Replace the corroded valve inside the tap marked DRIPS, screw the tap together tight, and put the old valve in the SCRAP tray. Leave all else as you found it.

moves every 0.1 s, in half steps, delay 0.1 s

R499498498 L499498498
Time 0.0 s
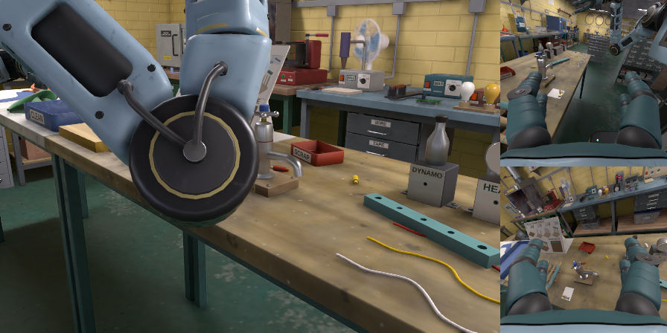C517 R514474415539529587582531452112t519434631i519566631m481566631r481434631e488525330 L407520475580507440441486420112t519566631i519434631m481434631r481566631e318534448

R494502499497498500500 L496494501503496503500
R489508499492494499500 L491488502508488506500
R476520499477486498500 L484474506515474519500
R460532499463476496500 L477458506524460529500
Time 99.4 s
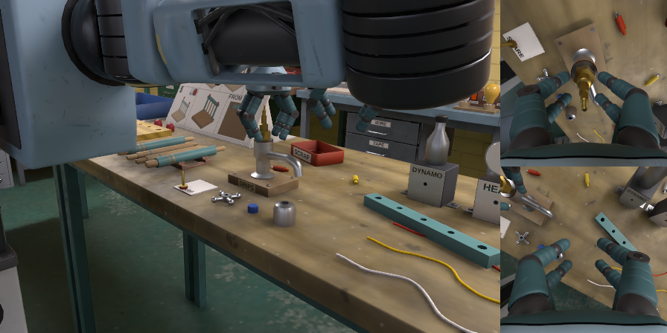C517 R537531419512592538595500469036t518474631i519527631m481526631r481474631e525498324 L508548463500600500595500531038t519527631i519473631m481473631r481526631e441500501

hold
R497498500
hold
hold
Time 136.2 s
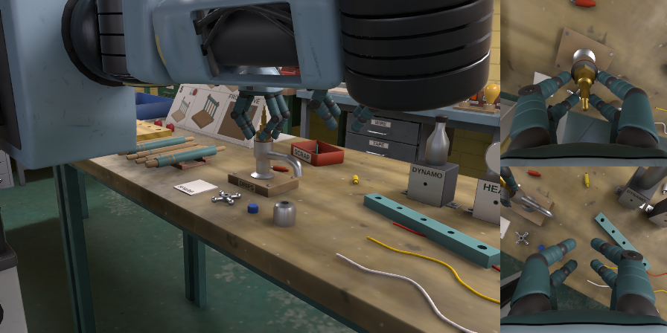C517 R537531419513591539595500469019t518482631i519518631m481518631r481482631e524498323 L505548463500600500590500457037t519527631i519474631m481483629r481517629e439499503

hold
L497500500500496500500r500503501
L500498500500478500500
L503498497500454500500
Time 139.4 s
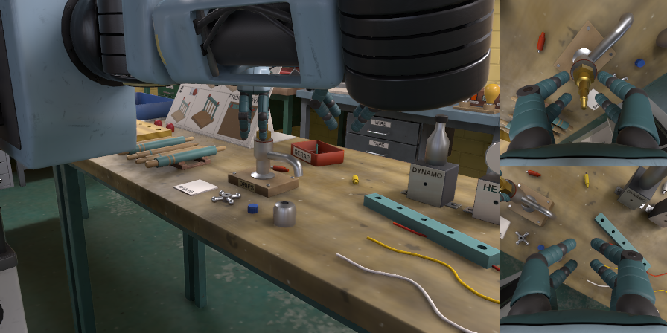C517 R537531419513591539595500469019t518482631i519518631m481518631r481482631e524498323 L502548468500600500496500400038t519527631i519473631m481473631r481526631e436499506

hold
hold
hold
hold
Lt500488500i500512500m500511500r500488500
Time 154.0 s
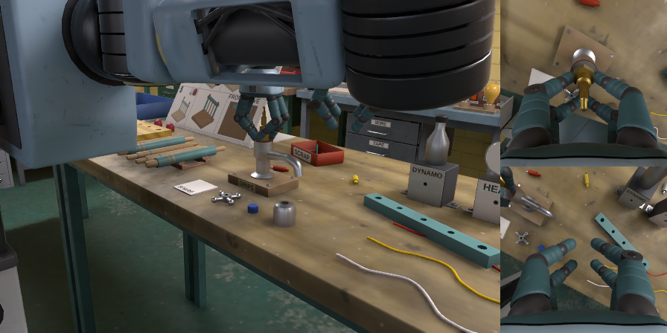C517 R538531419513591539595500469019t518482631i519518631m481518631r481482631e524498323 L505549463500600500592500462020t519518630i519482631m481495626r481505625e439500503

L496496501
hold
hold
Lt499477489i499536478m500522485r500478485
Lt500492497i500514495m500508496r500492496
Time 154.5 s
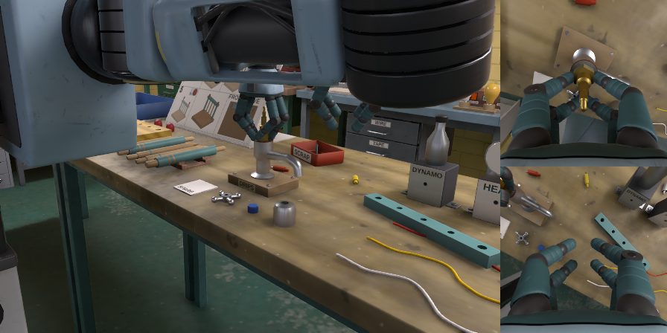C517 R538531419513591539595500469019t518482631i519518631m481518631r481482631e524498323 L505549463499600500590501457020t519518630i519482631m481495626r481505625e439500503

Lt500501500i500499500m500499500r500501500
Lt500503500i500497500m500497500r500503500
Lt500504500i500495500m500495500r500505500
Lt500508500i500492500m500487503r500513503
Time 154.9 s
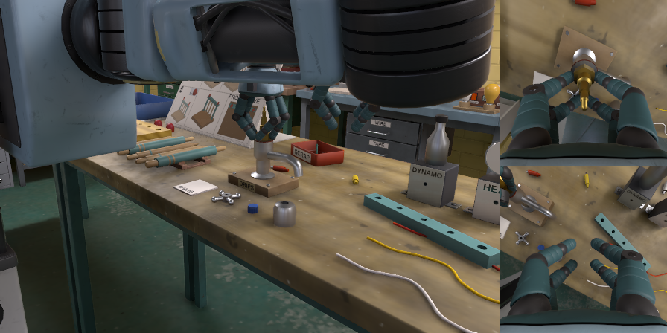C517 R537531419513591539595500469019t518482631i519518631m481518631r481482631e524498323 L505549463499600500590500457026t519521630i519480631m481492626r481507626e439500503

Lm500485504r500515504
Lt500503501i500496500m500486504r500514504
L497498500500496500500m500490503r500510503
L502498499500480500500
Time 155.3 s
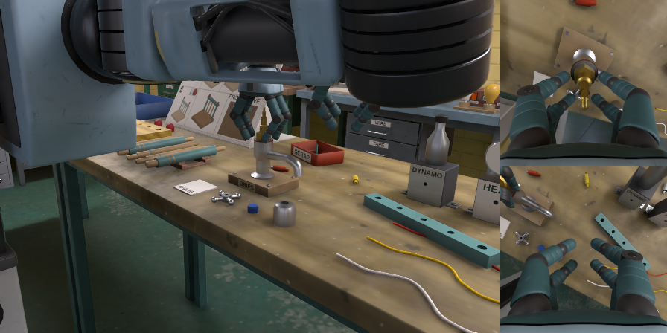C517 R537531419513591539595500469019t518482631i519518631m481518631r481482631e524498323 L505549463500600500590500457038t519528631i519473631m481478630r481521630e439500503

L503498497500458500500m500496501r500504501
L510498497502424499500t499500500
Re501502502 L514498499502392499500e511496488
L518498500500370500500e514496486
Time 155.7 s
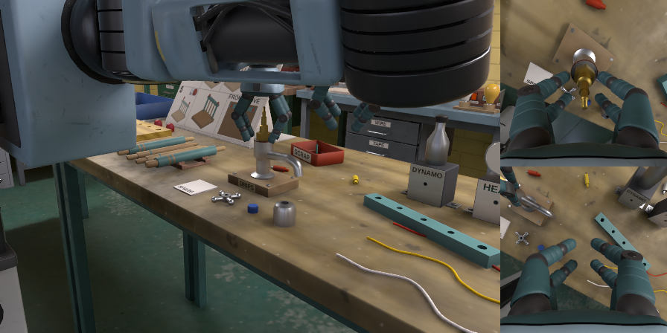C517 R537531419513591539595500469019t518482631i519518631m481518631r481482631e524498323 L506549463500600500598500482038t519527631i519473631m481474631r481526631e440500502

L519498505500360500500e513498487
Re501500502 L518498509500358500500e510498490
L516498513500356500500e508500491
L513498515502356499500e502500496
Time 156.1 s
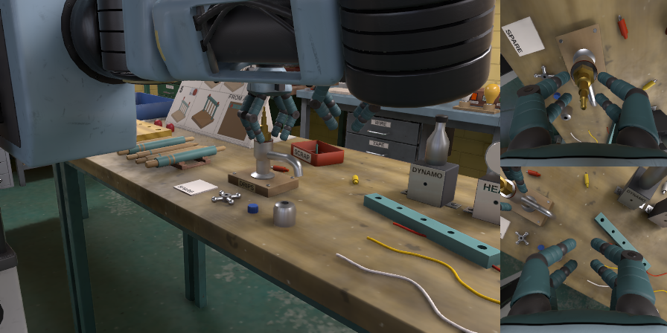C517 R537531419513591539595500469019t518482631i519518631m481518631r481482631e524498323 L509549463499600500585501553038t518527631i519473631m481474631r481526631e442499500

L510498518502356499500e505500496
L505500522502356499500e500500500
L501500523500354500500e495498504
L496500524500354500500e495502507
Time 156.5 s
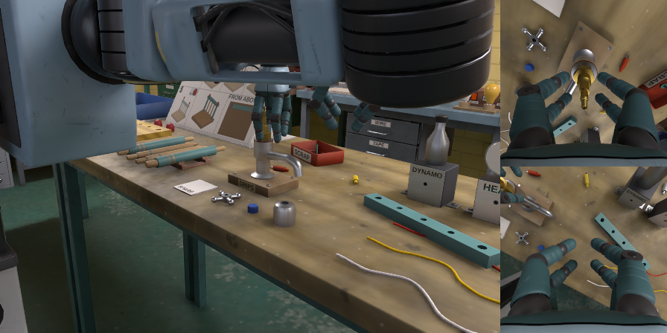C517 R537531419513591539595500469019t518482631i519518631m481518631r481482631e524498323 L511549466500600500522500598038t518527631i519473631m481474631r481526631e442499500

L493498524500354500500e489500509
L488498520500356500500e490500510
L484500518500356500500e487498513
L480498517500356500500
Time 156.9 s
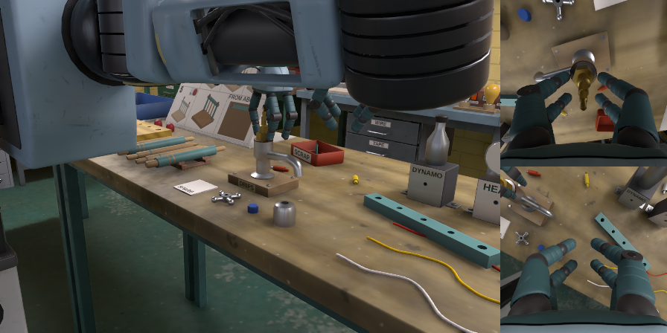C517 R537531419513591539595500469019t518482631i519518631m481518631r481482631e524498323 L510549470500600500446500584038t518527631i519473631m481474631r481526631e441499501

L477498513500356500500
L476498509500354500500
L475500505500356500500
L476500499500360500500e485500513
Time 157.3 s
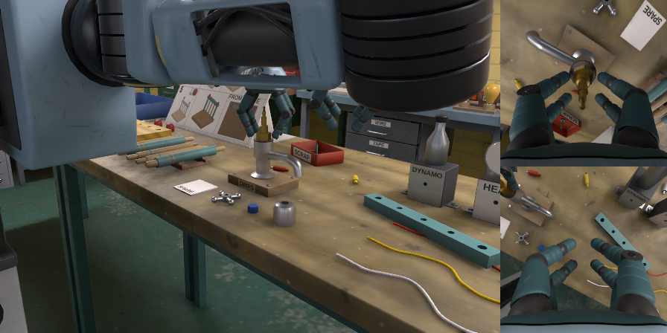C517 R537531419513591539595500469019t518482631i519518631m481518631r481482631e524498323 L508549472500600500402500521038t518527631i519473631m481474631r481526631e438499504

L476500496500370500500
L481500495500394500500
L485500497500422500500
L490500498500454500500
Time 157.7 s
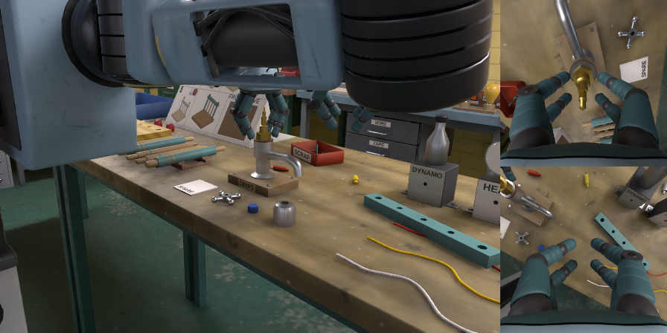C517 R537531419513591539595500469019t518482631i519518631m481518631r481482631e524498323 L504549471500600500410500456038t518527631i519473631m481474631r481526631e436499506

hold
hold
hold
hold
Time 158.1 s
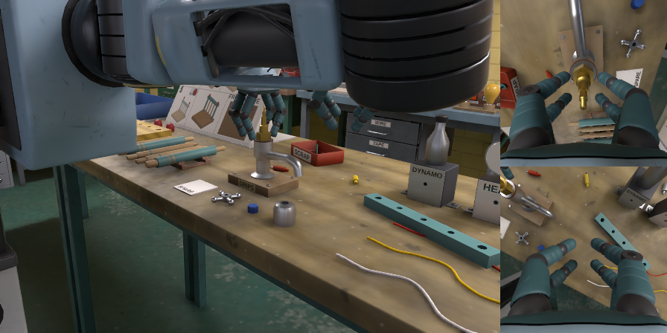C517 R537531419513591539595500469019t518482631i519518631m481518631r481482631e524498323 L504549471500600500418500443038t518527631i519473631m481474631r481526631e436500506

hold
Lt500488500i500512500m500512500r500488500
hold
Lt500488500i500512500m500512500r500488500
Lt500492496i500514495m500513495r500488495
Lt500480490i500532483m500528484r500473485
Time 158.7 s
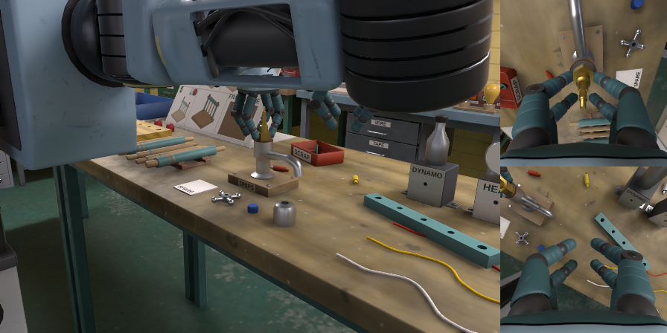C517 R537531419513591539595500469019t518482631i519518631m481518631r481482631e524498323 L504549471500600500418500443023t518519632i519480632m481485631r481515631e436500506

Lt500472483i500543470m500536473r500465474
L497498500500506500500i500541472m500528479r500472480
L498498501500520500500t500470483i500543469m500528478r500472478
L501498502500536500500i500544468m500528478r500472478
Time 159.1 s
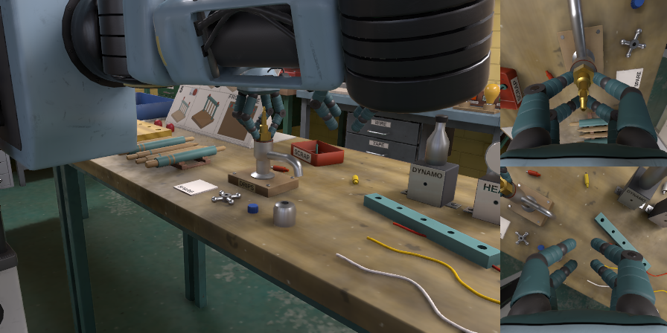C517 R537531419513591539595500469019t518482631i519518631m481518631r481482631e524498323 L504549471500600500417500444020t518518630i519482631m481496626r481505626e436500506

L503496503500548500500
L505496503499554498500i500544467
L505496503499556498500
L504496502500558500500
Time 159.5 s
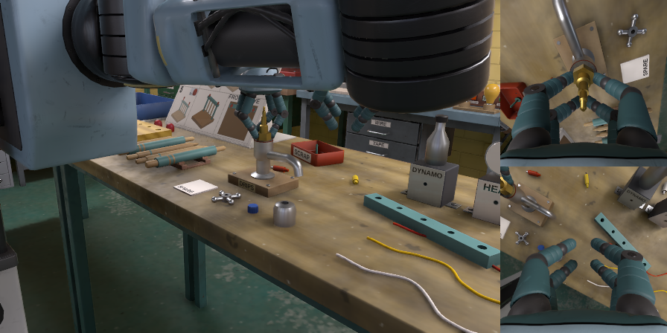C517 R538531419513591539595500469019t518482631i519518631m481518631r481482631e524498323 L505549472500600500406500467020t518518630i519482631m481496626r481505626e436500506

L506496501500558500500e509496492
L506496501500558500500
L506496501500558500500
L504496499500558500500
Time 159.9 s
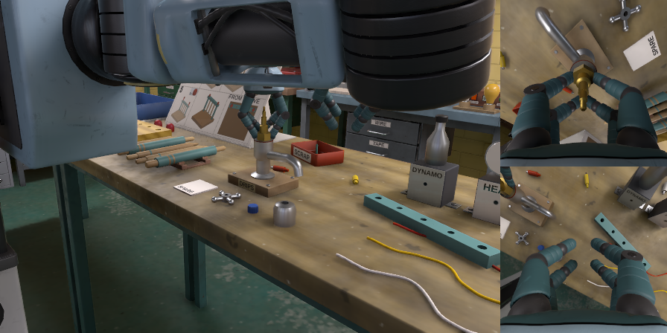C517 R538531419513591539595500469019t518482631i519518631m481518631r481482631e524498323 L507549472500600500400500498020t518517630i519482631m481496626r481505626e437500505

L506496498500558500500
L506496498500558500500
L505496496500558500500
L505496496500558500500
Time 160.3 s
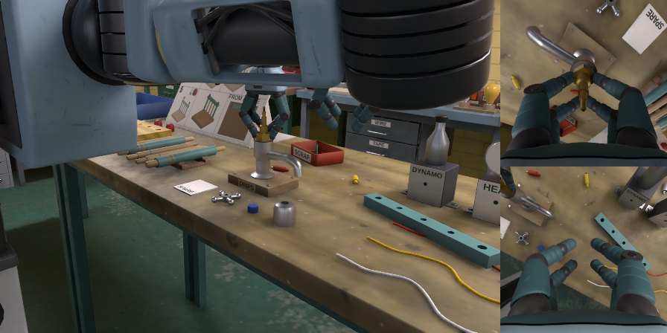C517 R537531419513591539595500469019t518482631i519518631m481518631r481482631e524498323 L508549472500600500404500529020t518518630i519482631m481496626r481505626e438500504

L505496496500558500500e506492492
L503496495498558501500
L503496495500558500500
L502496493500558500500
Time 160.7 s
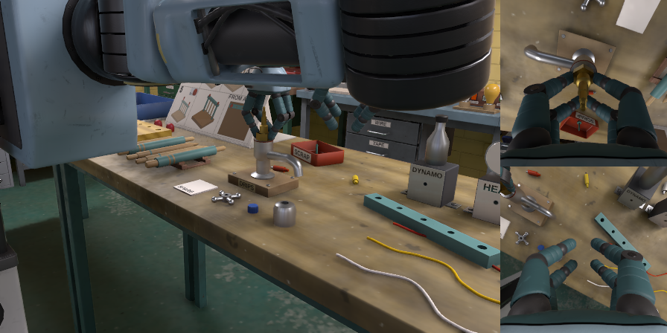C517 R538531419513591539595500469019t518482631i519518631m481518631r481482631e524498323 L509549471500600500418500557020t518517630i519482631m481496626r481505626e439499503

L502496493500558500500
L502496493500558500500
L501496492500560500500
L501496492500554500500
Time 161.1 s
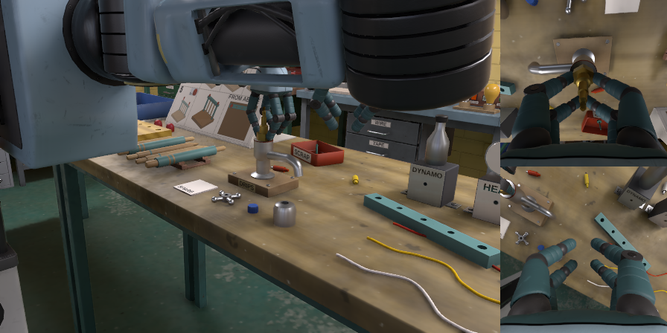C517 R538531419513591539595500469019t518482631i519518631m481518631r481482631e524498323 L511549470500600500440500580020t518517630i519482631m481496626r481505626e440499502

L499496493500542500500
L498496494500530500500
L496498501500490500500
L494498502
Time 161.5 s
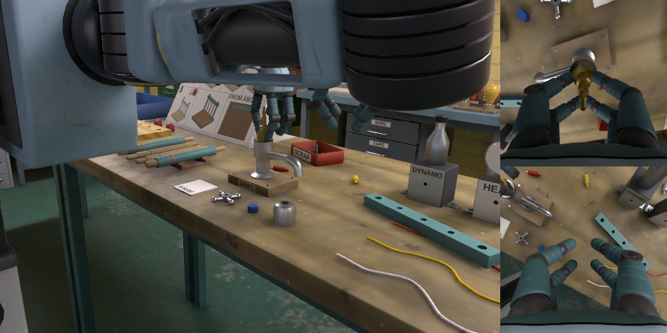C517 R538531419513591539595500469019t518482631i519518631m481518631r481482631e524498323 L511549470501600500458500591020t520518630i519482631m481496626r481505626e441500501

L494498502500482500500
hold
hold
L496498498500508500500
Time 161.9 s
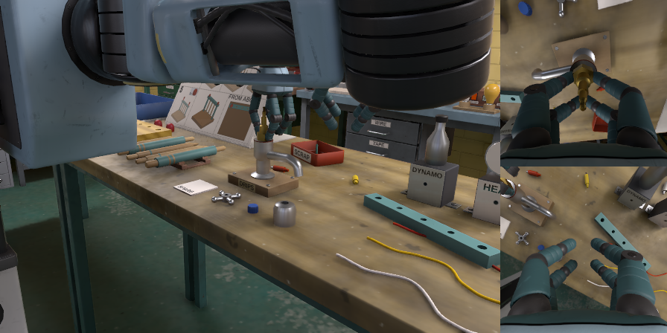C517 R537531419513591539595500469019t518482631i519518631m481518631r481482631e524498323 L511549470501600500450500586020t519518630i519482631m481496626r481505626e441500501

L496498498501514502500
L497498497501520502500
L497498497501520502500
hold
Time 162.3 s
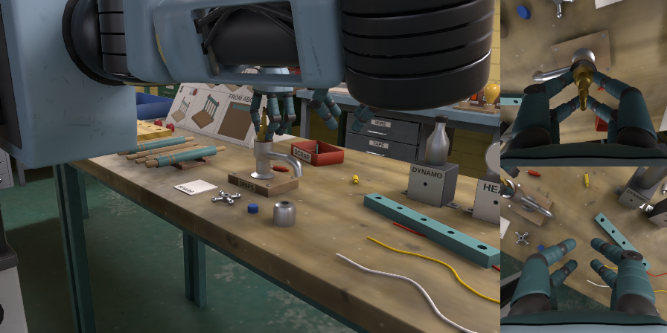C517 R538531419513591539595500469019t518482631i519518631m481518631r481482631e524498323 L511549470500600500455500589020t519518630i519482631m481496626r481505626e441500501

L496498498500510500500
hold
hold
Li501544466
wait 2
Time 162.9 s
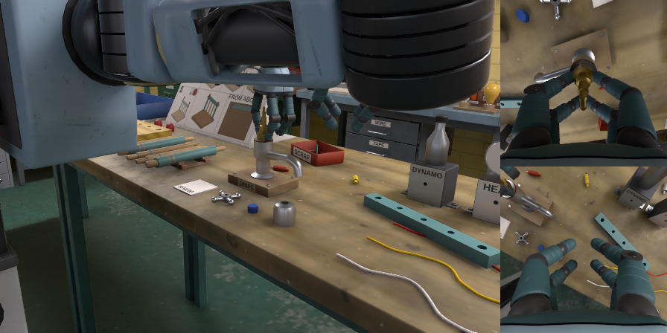C517 R538531419513591539595500469019t518482631i519518631m481518631r481482631e524498323 L511549469500600500458500591020t520518630i519482631m481496626r481505626e441500501

Lt499484493i501526487m500516490r500484490
Lt500499500i500500501m500501500r500501500
Lt500502500i500498500m500498500r500502500
Lt500504500i500496500m500496500r500504500
Lt499508500i500493499m500487502r500511502
Lt499509500i500493499m500485503r500514503
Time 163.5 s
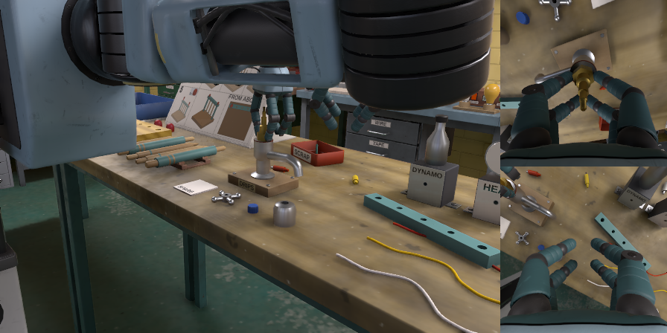C517 R537531419513591539595500469019t518482631i519518631m481518631r481482631e524498323 L511549469500600500459500591027t520521630i519478631m481492626r481509626e441500501

Lt499504501i500495500m500485504r500514504
Li500498500m500489503r500511503
Lm500493502
Li500501500r500504501
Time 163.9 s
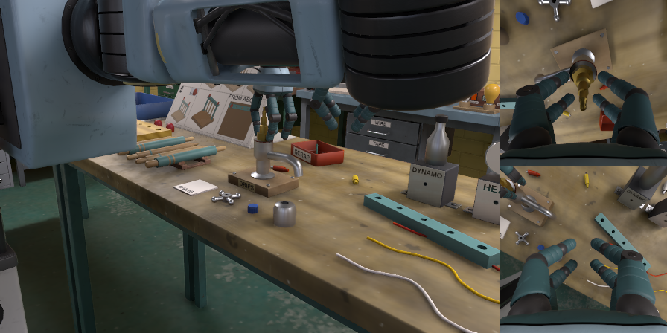C517 R537531419513591539595500469019t518482631i519518631m481518631r481482631e524498323 L511549469500600500460500592038t519527631i519473631m481477630r481523630e441500501

Lm500497501
hold
Lr500501500
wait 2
R487500500496500501500t500492500i500508500m500508500r500492500 L497488500t499512500i500489500m500488500r500512500
R474502500490500503500 L497472500t499522500i500478500m500478500r500522500
R453504503477498506500t500493500 L497442500
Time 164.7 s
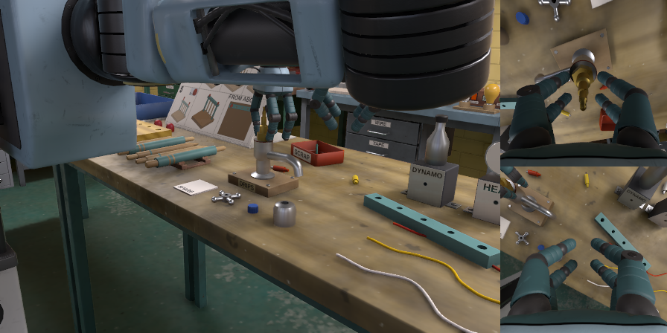C517 R537531419513591538595500469021t518481631i519519631m481519631r481481631e524498323 L511549469500600500460500592040t519528631i519472631m481472631r481528631e441500501

R430510503466498510500i500504500 L494414502500498500500
R411524506456498513500 L486392511498482501500e496446498
R401542506450498515500 L472386526497460505500r500503500e488442505
R410566504455498514500 L449414548492426509500e459442529
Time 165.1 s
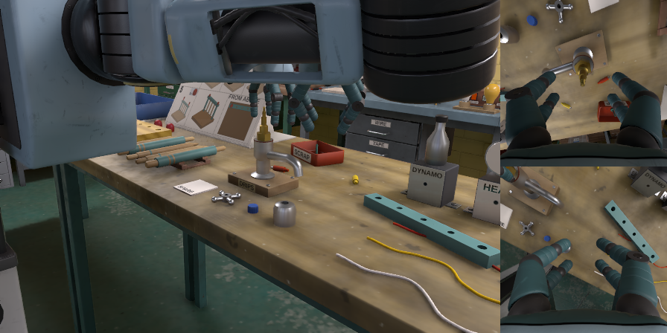C517 R528533419508597524595500470035t518474631i519526631m481526631r481474631e530498332 L511538470500600500458500591079t518548631i519452631m481453631r481547631e441495500

R426586504462498511500 L427450565489394512500e435464551
R449600501475498508500 L407482576485372513500e409486569
R469604500 L397500580482360512500
R483598498 L392506576479356509500
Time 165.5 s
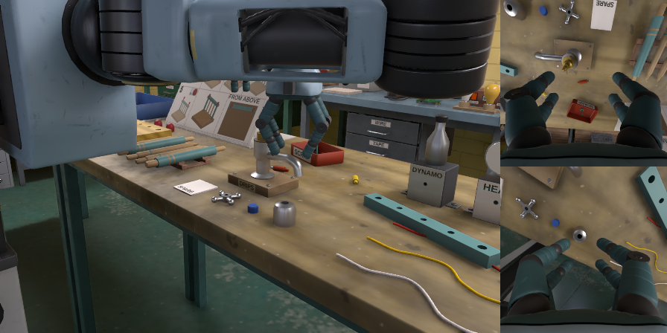C517 R516546419501600502596500471036t518474631i519526631m481526631r481474631e537500346 L502527478497600494421501561080t518548631i519452631m481452631r481548631e433488507

R493586498 L389510573477354506500
R496564498500500500500 L388510569477354501500e338520558
R497544500 L389510563476354496500e328526543
R497524500 L389510557478356492500
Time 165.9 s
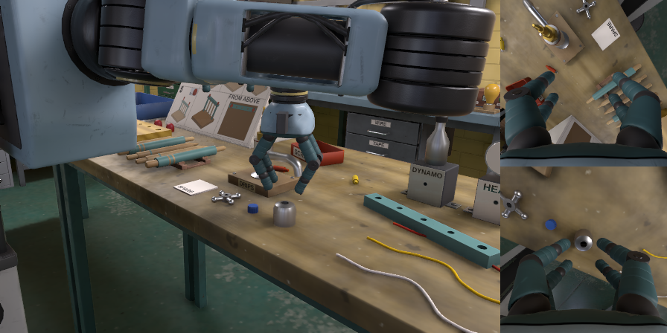C517 R514560419500600500596500471036t518474631i519526631m481526631r481474631e537505346 L486528490504598482401501487081t518548631i519452631m481452631r481548631e411491519

L391510551480356488500
L398510545484358484500
L404510540487364485500
L419508533490378485500
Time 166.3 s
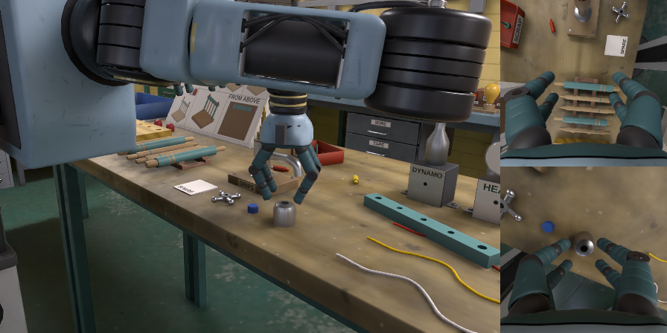C517 R514563419500600500596500471036t518474631i519526631m481526631r481474631e537506346 L469530499525595483440501420081t518548631i519452631m481452631r481548631e382495522

L435506525494398487500
L456504518497424490500
L470504511499448493500
L482502507499470496500
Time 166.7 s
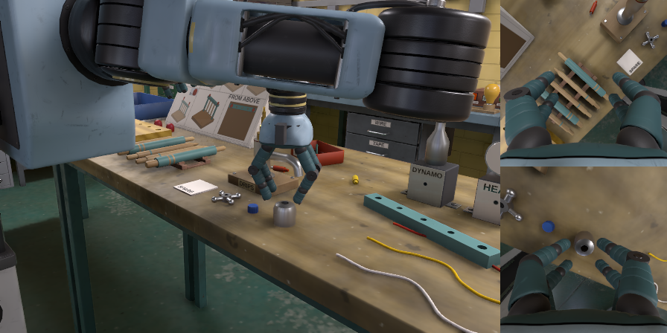C517 R514563419500600500596500471036t518474631i519526631m481526631r481474631e537506346 L458531505539592498495500400081t518548631i519452631m481452631r481548631e363497517

hold
hold
hold
hold
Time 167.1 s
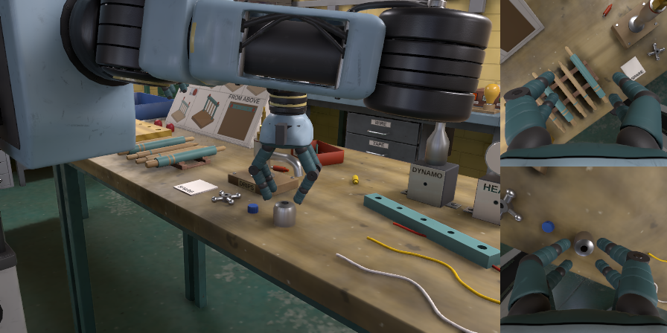C517 R514563419500600500596500471036t518474631i519526631m481526631r481474631e537506346 L456531506541591503509500400081t518548631i519452631m481452631r481548631e360497515

hold
hold
R500500497 L500498497
L502498496
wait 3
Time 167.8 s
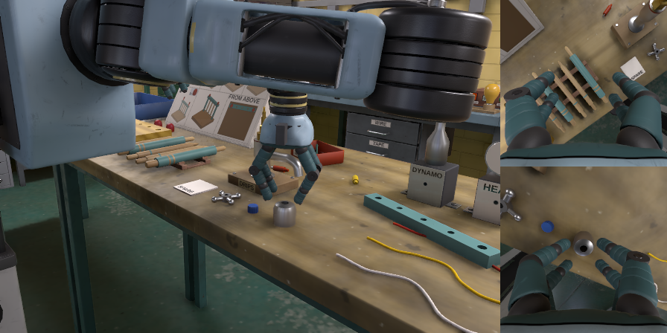C517 R514563419500600500596500471036t518474631i519526631m481526631r481474631e537506346 L457531506541591503509500400081t518548631i519452631m481452631r481548631e361497515

hold
R499512498
R500524497
R500538497
R500544497
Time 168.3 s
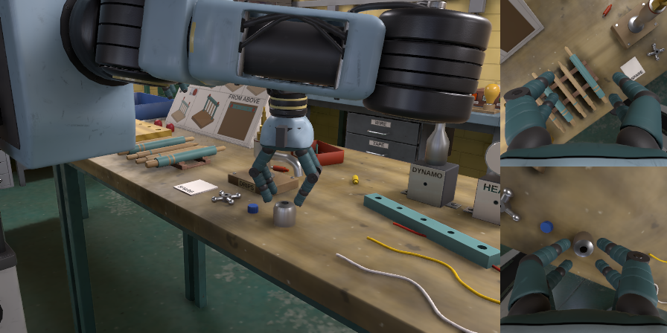C517 R514565419500600500596500471036t518474631i519526631m481526631r481474631e536507346 L457531506541591503508500400081t518548631i519452631m481452631r481548631e361497515

R499542498
R499534498
R499520498
R499510498
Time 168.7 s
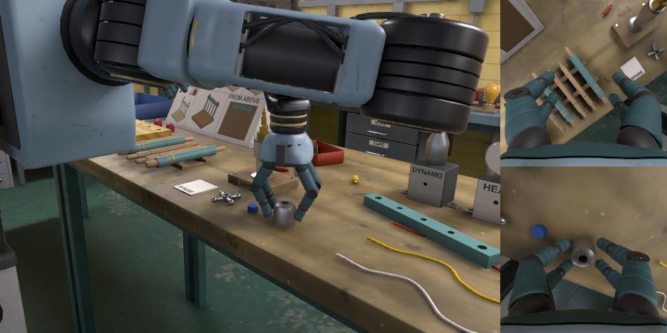C517 R515571419500600500596500471036t518474631i519526631m481526631r481474631e536509346 L457531506541591503508500400081t518548631i519452631m481452631r481548631e361497515

hold
hold
hold
Rt500506500i500494500m500494500r500506500
Rt500512500i500488500m500488500r500512500
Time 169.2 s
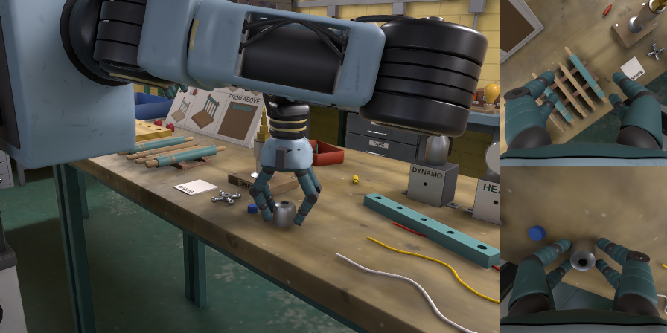C517 R515573419500600500596500471036t518474631i519526631m481526631r481474631e536510346 L457531506541591503509500400081t518548631i519452631m481452631r481548631e361497515

Ri500488500m500488500
Rt500501500i500498500m500498500r500502500
Rt500502499i500494498m500494498r500505498
Rt500506497i500489495m500489495r500510496
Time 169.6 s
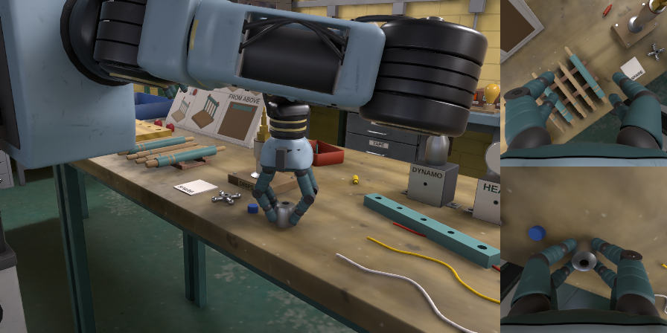C517 R515573419500600500596500471019t518483631i519518632m481519632r481482631e536510346 L457531506541591503509500400081t518548631i519452631m481452631r481548631e361497515

Rt500509496i500486494m500486494r500513494
Rt500507497i500490496m500490496r500510496
Rt500506498i500492497
hold
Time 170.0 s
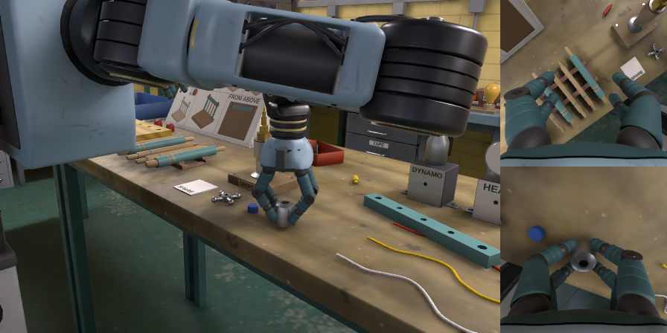C517 R515573419500600500596500471016t519484630i519516630m481516630r481483630e536510346 L457531506541591503508500400081t518548631i519452631m481452631r481548631e361497515

Ri500491497
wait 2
R499486498
R499470498
R499440498
R499410498e503468503
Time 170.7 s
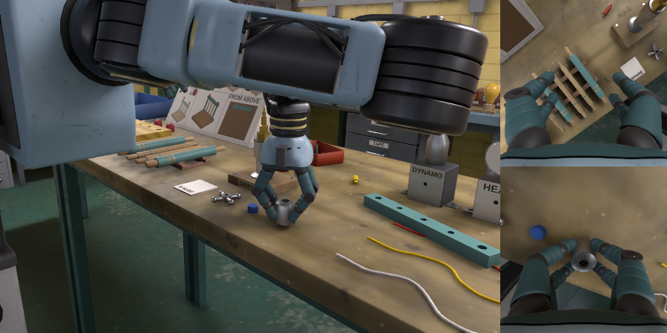C517 R515571419500600500596500471017t519483630i519516630m481517630r481483630e536509346 L457531506541591503509500400081t518548631i519452631m481452631r481548631e361497515

R499380498e504456505
R499360498t500507498i500489496m500489496r500512496e505450509
R497348503e507448518 Le500500500
R495346509500498500500
